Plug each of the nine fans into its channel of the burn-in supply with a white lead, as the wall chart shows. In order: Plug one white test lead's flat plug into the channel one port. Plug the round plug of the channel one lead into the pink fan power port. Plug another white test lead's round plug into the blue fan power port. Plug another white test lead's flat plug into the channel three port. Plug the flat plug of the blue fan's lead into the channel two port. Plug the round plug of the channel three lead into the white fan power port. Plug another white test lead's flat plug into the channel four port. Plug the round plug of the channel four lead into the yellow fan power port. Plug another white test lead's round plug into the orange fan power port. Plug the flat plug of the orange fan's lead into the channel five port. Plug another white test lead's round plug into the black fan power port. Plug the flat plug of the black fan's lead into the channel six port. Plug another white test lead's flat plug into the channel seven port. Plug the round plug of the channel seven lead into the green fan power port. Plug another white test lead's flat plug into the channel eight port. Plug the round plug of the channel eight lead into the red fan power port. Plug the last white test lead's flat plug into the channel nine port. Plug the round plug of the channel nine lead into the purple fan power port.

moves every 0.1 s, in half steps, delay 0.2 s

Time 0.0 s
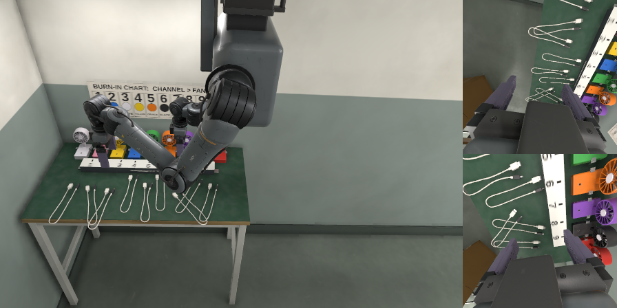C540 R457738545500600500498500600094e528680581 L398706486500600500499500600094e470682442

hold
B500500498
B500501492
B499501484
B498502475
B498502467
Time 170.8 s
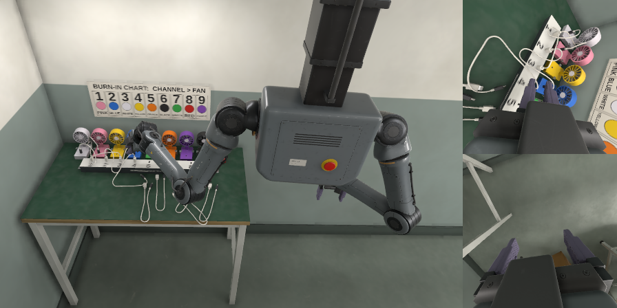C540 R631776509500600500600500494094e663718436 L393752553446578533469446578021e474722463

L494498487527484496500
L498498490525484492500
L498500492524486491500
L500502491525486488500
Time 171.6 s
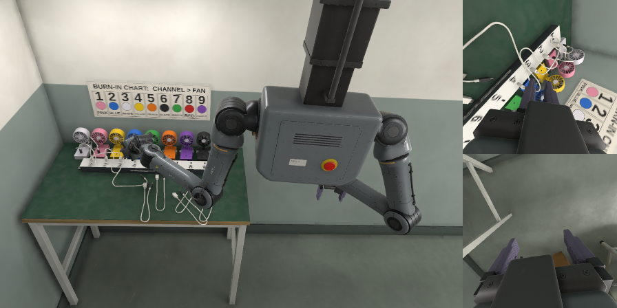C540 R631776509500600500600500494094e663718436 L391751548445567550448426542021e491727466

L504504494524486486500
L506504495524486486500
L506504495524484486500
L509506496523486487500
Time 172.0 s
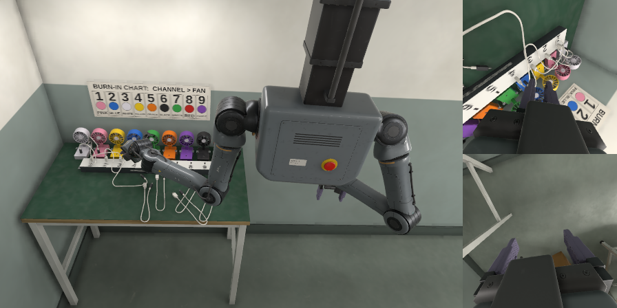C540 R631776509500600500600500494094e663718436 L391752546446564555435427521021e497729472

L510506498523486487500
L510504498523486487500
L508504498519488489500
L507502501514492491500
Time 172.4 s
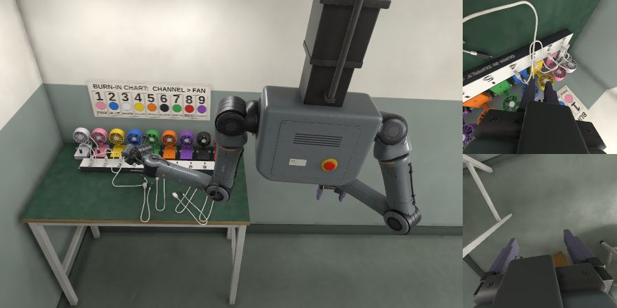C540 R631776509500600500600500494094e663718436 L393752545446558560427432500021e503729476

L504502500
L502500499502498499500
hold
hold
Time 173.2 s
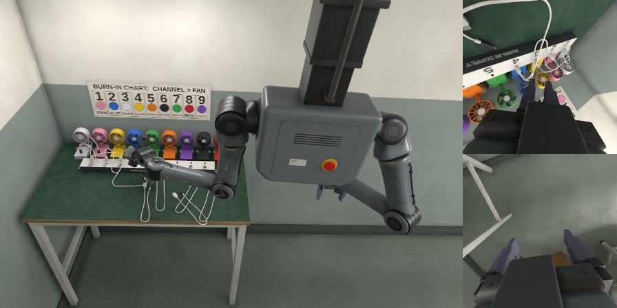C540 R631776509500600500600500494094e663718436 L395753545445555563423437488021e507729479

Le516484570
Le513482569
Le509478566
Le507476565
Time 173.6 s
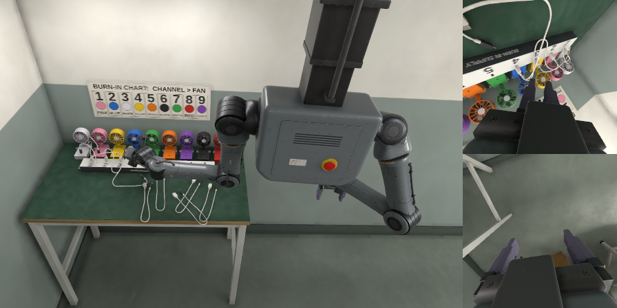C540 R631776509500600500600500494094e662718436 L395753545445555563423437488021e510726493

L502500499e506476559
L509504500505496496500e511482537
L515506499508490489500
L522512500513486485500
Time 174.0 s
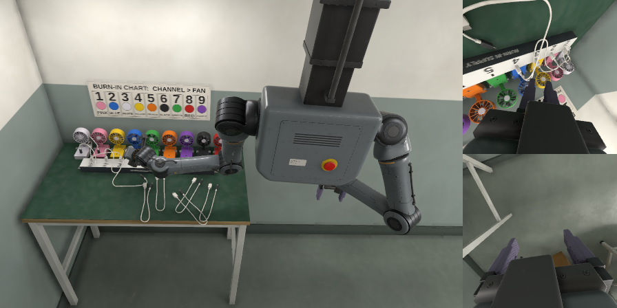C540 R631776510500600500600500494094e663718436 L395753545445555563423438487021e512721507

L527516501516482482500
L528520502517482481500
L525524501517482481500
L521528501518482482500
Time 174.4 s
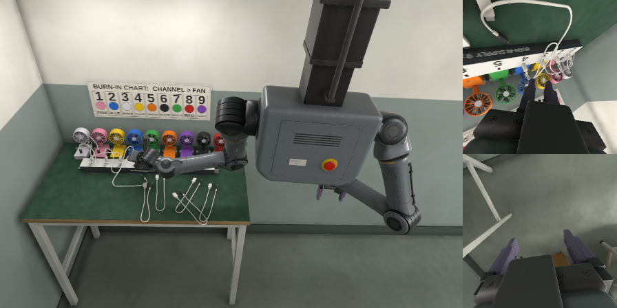C540 R631776509500600500600500494094e662718436 L400756545445555562418450472021e517718511

L518532500518482482500
L516534501516482482500
L514534502516482482500
L512536503517482481500
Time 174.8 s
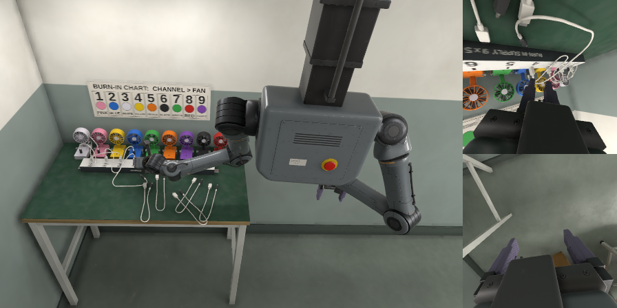C540 R631776509500600500600500494094e662718436 L405763545444554562418467454021e521716515

L510540502517482481500
L505546502517482481500
L504548503516482482500
L502540504513486485500
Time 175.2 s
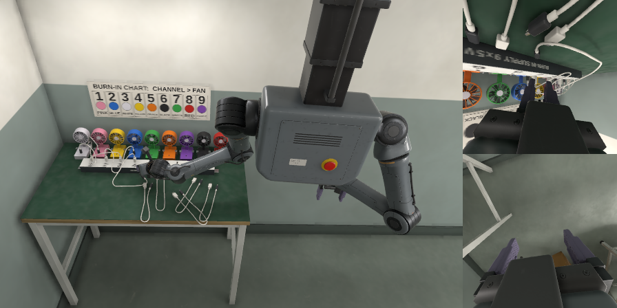C540 R631776509500600500600500494094e662718436 L407771546443554562421486440021e521714518

L502528504509492491500
L501514502505496496500
hold
hold
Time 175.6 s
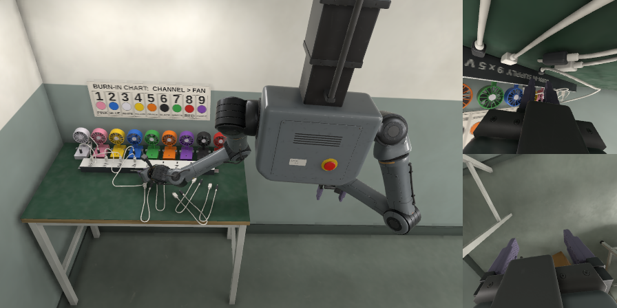C540 R631776509500600500600500494094e662718436 L408779547443554561427499432021e519713519

L500508500
L502518499
L502522499
L502522499
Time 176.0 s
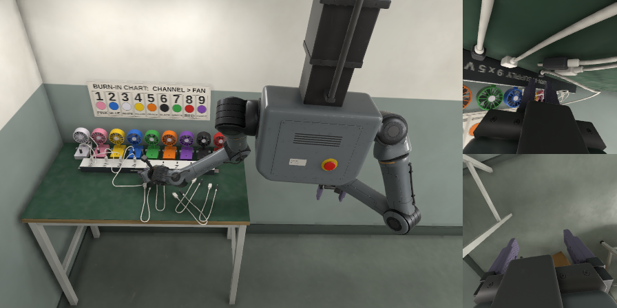C540 R631776509500600500600500494094e662718436 L408781547443554561427500432021e519714519

hold
L499504498
hold
hold
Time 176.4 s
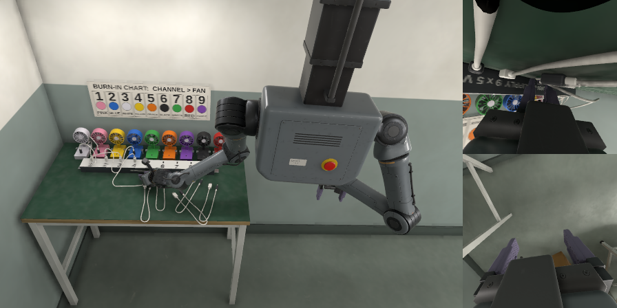C540 R631776509500600500600500494094e662718436 L408784546443554561427499432021e518715517

L500500500500500500479
hold
hold
hold
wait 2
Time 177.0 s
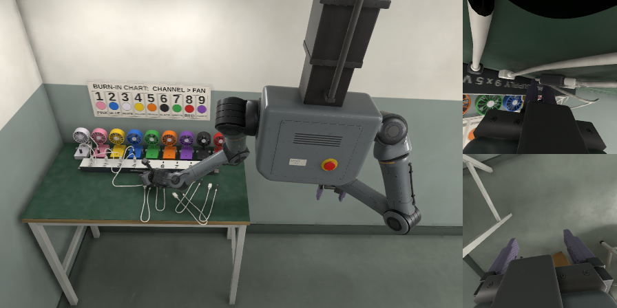C540 R631776509500600500600500494094e662718436 L408784546443554561427499432011e517715517

hold
hold
hold
L500488500496506497500
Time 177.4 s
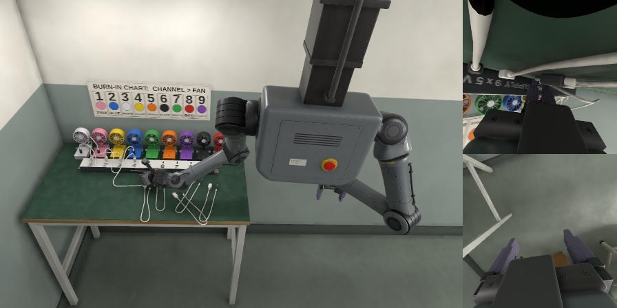C540 R631776509500600500600500494094e662718436 L408784546443554561427499432011e517715517

L500474500491512495500
L496466500484518494500
L494462501479522492500
L490464498477522493500
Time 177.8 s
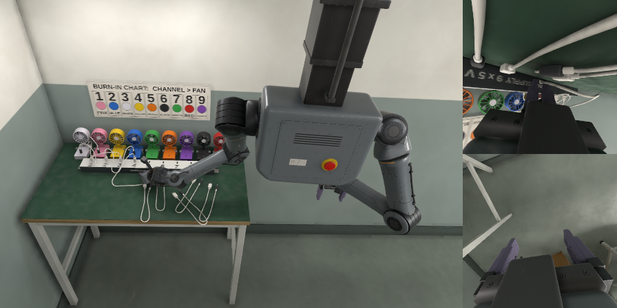C540 R631776509500600500600500494094e662718436 L408781546446557562424499435011e517715517

L490470498477522493500
L488474497476522491500
L483476497476522491500
L480476496475522494500
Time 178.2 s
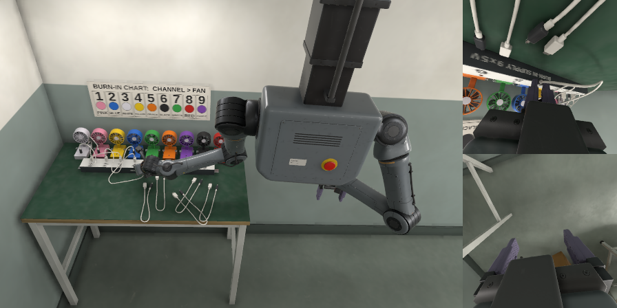C540 R631776509500600500600500494094e662718436 L406774546460570559414493450011e515716515

L481478498475522494500
L483480497476520491500
L480480496476520491500
L478482495477522493500
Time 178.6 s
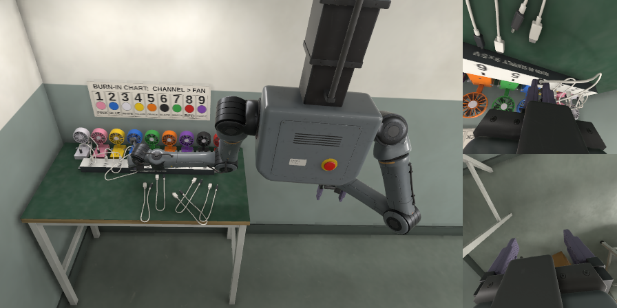C540 R631776509500600500600500494094e662718436 L403769546474583550406490467011e506721507

L478484495477522493500
L480484494476522491500
L480486494474522492500
L480486494475522494500
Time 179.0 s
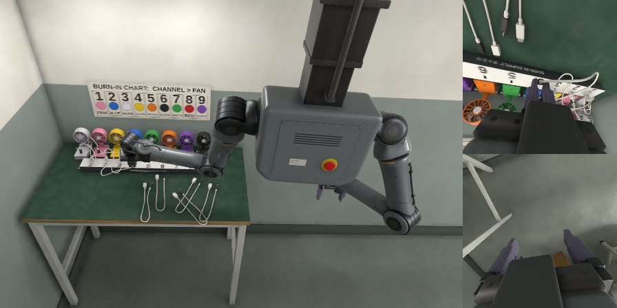C540 R631776509500600500600500494094e662718436 L399765545484591538402491482011e493722501

L484488494477520493500
L487490495477520493500
L486490493478522495500
L487490495485526501500
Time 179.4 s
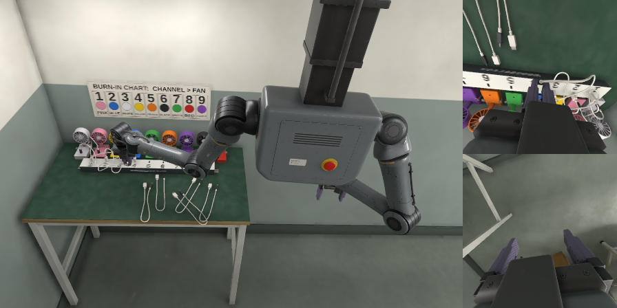C540 R631776509500600500600500494094e662718436 L394762543495598522400495501011e479719498

L488490497492530506500
L488492499495532509500
L487492502495532509500
L488492503495532509500
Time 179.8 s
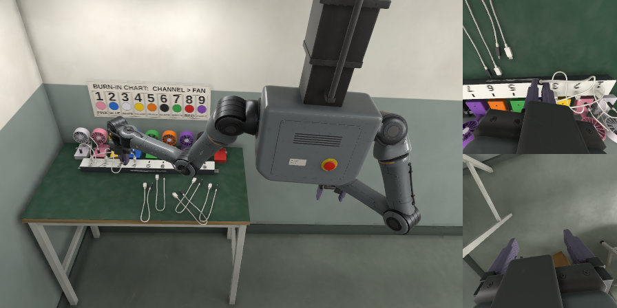C540 R631776509500600500600500494094e662718436 L391760542498600507403496523011e471716497

L488492503495530509500
L490492502495530509500
L490492502495532509500
L489492505494532510500
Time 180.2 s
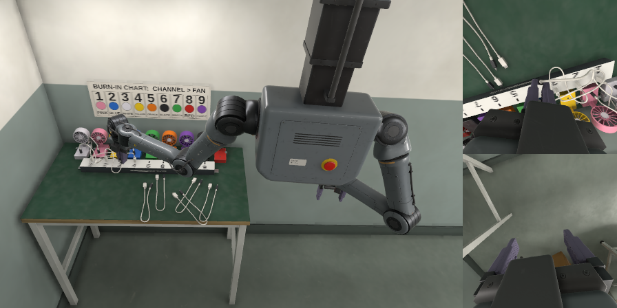C540 R631776509500600500600500494094e662718436 L389758543493600505412491546011e469716495

L489492505494532510500
L491492504495532509500
L492494506495532509500
L493494508495530509500
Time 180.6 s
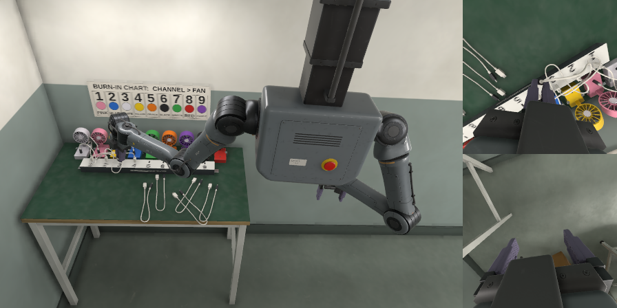C540 R631776509500600500600500494094e662718436 L386757543486599502427488567011e467715494

L491494509495530509500
L491494509495532509500
L491494509495532509500
L492494511495530509500e482492495
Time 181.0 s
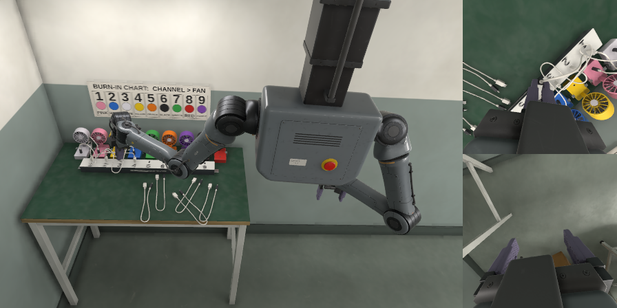C540 R631776509500600500600500494094e662718436 L385755545481598503443487581011e465715492

L492494511495530509500e480490494
L490494511494532507500e485492492
L491496513494532507500
L491496513495532509500
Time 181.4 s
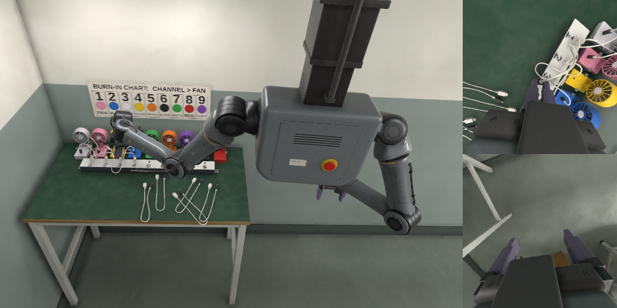C540 R631776509500600500600500494094e663718436 L382754547474596504469487594011e462713490

L490496511494532510500
L491496513494530510500
L490496516495530509500
L492498515495532509500
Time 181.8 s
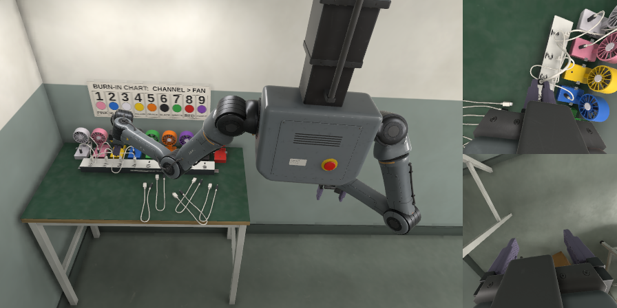C540 R631776509500600500600500494094e662718436 L381753549470595507491490599011e459711488

L490498516495532509500
L490498516495532509500
L489498519495532509500
L490498520497530508500
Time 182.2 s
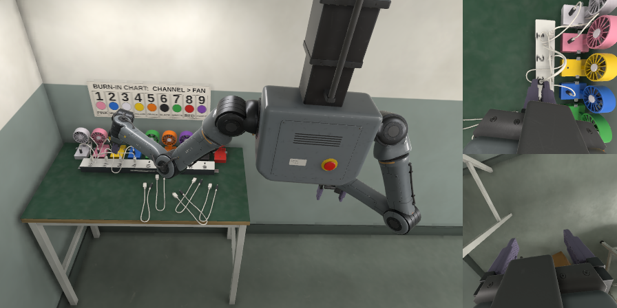C540 R631776509500600500600500494094e662718436 L378752553464593511519495598011e455709485

L489498523499530507500
L489504534502532508500
L487510546504532509500
L486516555506532508500
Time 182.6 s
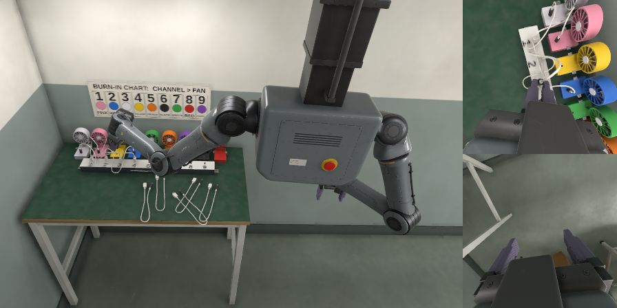C540 R631776509500600500600500494094e662718436 L376752558462591517542500591011e450705483

L486522560508532507500
L486528560508532507500
L487534553506532508500
L490550540505526506500
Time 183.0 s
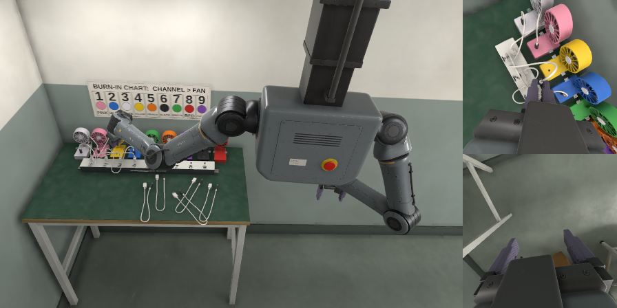C540 R631776509500600500600500494094e662718436 L373756569462588530563500578011e446700485

L492566530504520503500
L493566519501514502500
L494552512500508500500
L498530505500504500500
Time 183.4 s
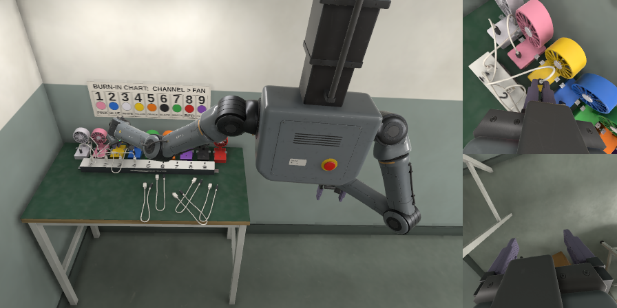C540 R631776509500600500600500494094e662718436 L370767579466585540578501563011e444696493

hold
hold
L500500500
hold
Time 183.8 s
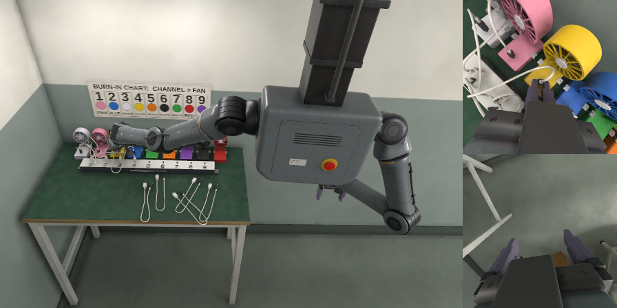C540 R631776509500600500600500494094e662718436 L369774580468585542580501560011e445693500

hold
L500504500
L499508503
L499510503
